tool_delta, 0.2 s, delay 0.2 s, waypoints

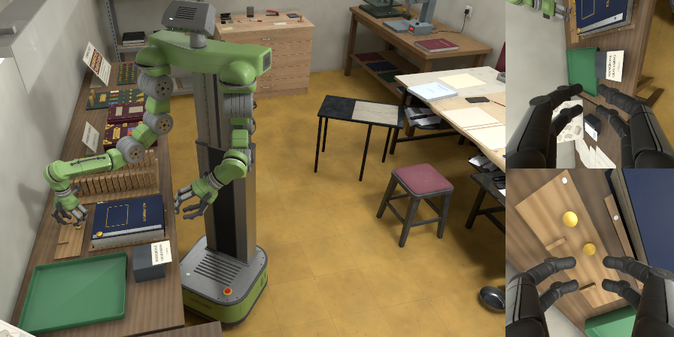R -763 1165 1241, -1 100 -5, 97 -1 -24, 34, tips 19 -25 131, 18 25 131, -18 25 130, -18 -24 130. L -252 930 1050, -73 67 -13, 66 74 12, 20, tips 18 18 147, 18 -18 146, -18 -18 146, -18 18 147. Base. Camera 1208, -1 58 81, 100 1 0

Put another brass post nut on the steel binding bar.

R500500500500500500499t499500500i500501500m500499500r500500500 L500500500500500500499t500500500i500500501m500500501r500501500 B500500500
